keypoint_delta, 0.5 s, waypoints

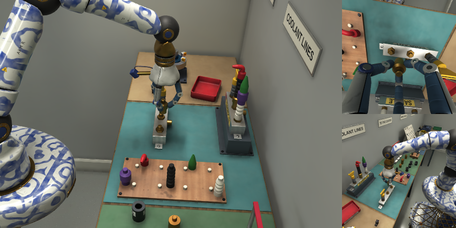R 4 639 889, 1 100 -1, 40 1 91, 23, tips 0 -20 145, 18 10 145, -16 9 144. Base. Camera 760, 3 61 80, 100 -4 0

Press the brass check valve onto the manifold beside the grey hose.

R495500537506501515493500487t500516492i478488486m521489487 B500500500
